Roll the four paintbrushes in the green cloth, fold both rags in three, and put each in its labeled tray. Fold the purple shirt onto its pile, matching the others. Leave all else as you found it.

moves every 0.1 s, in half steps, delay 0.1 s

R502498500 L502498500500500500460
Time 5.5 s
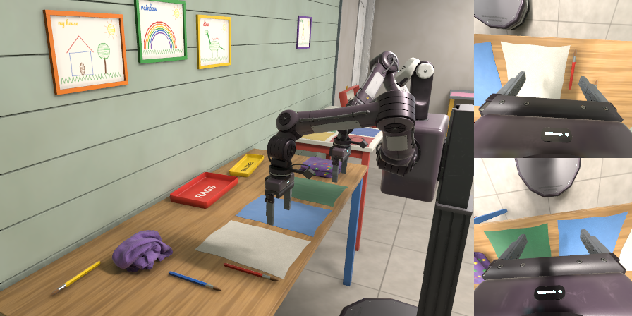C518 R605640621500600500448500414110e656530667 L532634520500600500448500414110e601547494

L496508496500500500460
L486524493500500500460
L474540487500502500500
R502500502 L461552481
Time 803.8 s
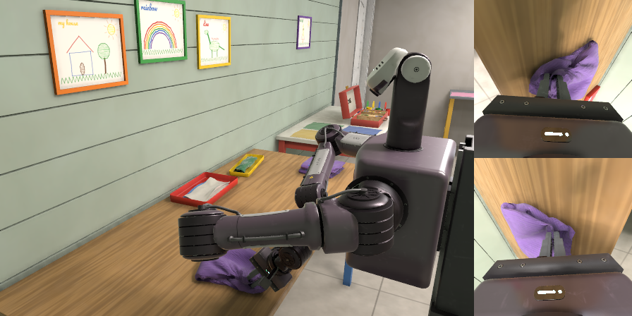C518 R521671516436574521564567462004e582587572 L509671490451573547436433538020e484592417

hold
hold
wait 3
R510494494498500498500 L512496494498500498500
R518490487496500496500 L522492489498500496500
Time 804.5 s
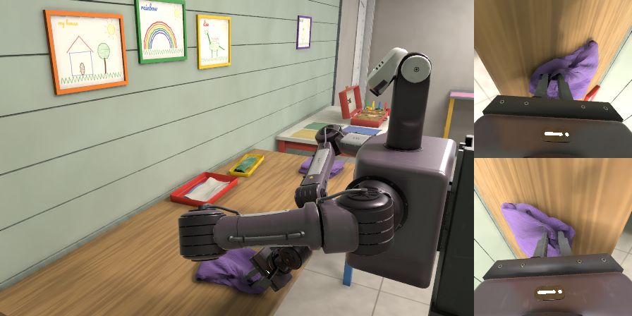C518 R521671516435573521564567462020e582587572 L509671490451573547436433538019e484592417

R521488485496500492500 L524486489496500492500e500498508
R520486487494500490500 L520486489494500490500e498484510
R514486491494500488500 L514486489494500488500e496472502
R510488496494500488500 L510486492494500488500e496468496
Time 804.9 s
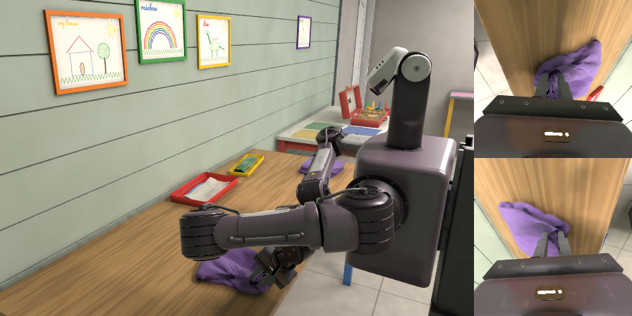C518 R525669513439577518567562459020e583588572 L513669488455577545433438540019e484592419

R508486494494500488500 L508484496492500488500e500468496
R508486494494500488500 L510486496492500488500e498470494
R506486496494500488500 L508488496494500488500e498470488
R504488498494500488500 L504490496494500488500e497470486
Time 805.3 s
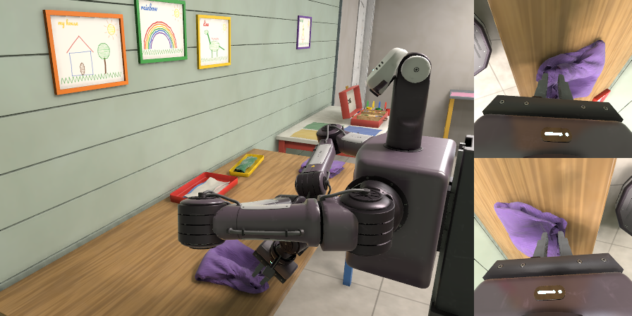C518 R527666512447583513572553456020e583586572 L515666487463584541428447544019e484585418

R502488498494500488500 L502488500492500488500e496474490
R500490500494500488500 L500488502492500488500e500476488
R498490500494500488500 L498490502494500488500e497478486
R498492502492500488500 L498492500494500490500e501478484
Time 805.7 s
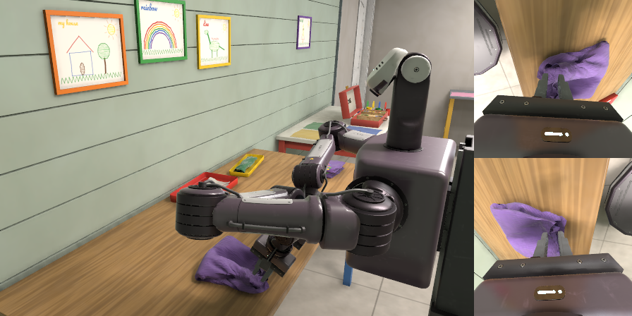C518 R527664512455589509577544454020e584583573 L515664487471589536423456546019e483579416

R496490502492500488500e510500504 L498490500494500488500e497486486
R498490500494500488500e506500500 L498490502494500488500e502490488
R498490500494500488500e498490502 L498490502494500488500
R496490500494500490500e498482500 L498488500494500488500
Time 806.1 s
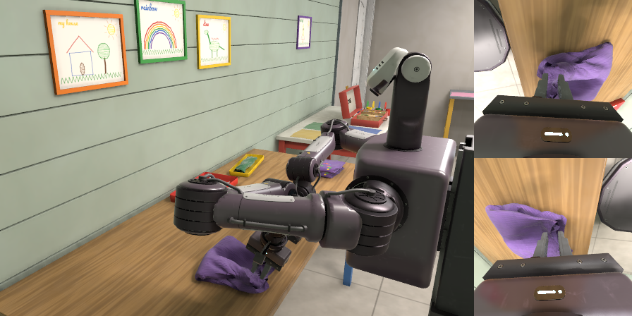C518 R526662513463593504581534452020e585582573 L515663487479593531420465548019e483576413

R496490500494500490500e500476498 L498490500492500488500
R498490500494500488500e498478498 L498490500492500488500
R500490502494500488500 L498490502494500490500
R500490502494500490500 L500492500496500490500
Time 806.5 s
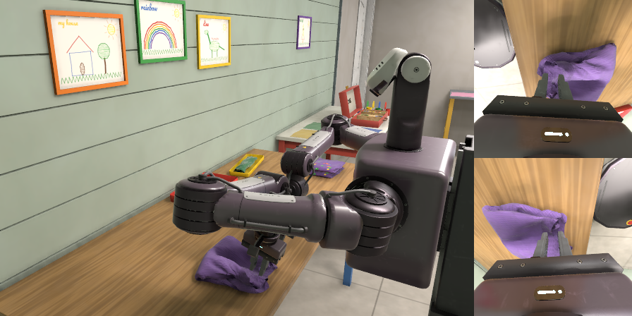C518 R525660513471596499583525450020e585578573 L514660488487596526417476550019e483574411

R498492500496500492500 L500492500496500492500
R498494500496500494500 L500494500496500494500
hold
hold
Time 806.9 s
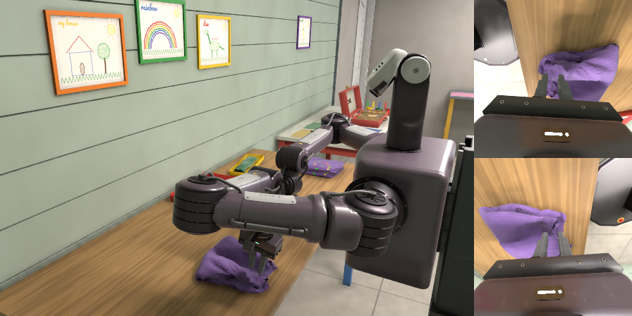C518 R525659514477597496585518450020e585577573 L513659488493597522416483551019e483574411

hold
R502504498500498500540 L502504498500498500540
R502508498500496500500 L502508498500494500540
R502512500500492500500 L502512500500492500540
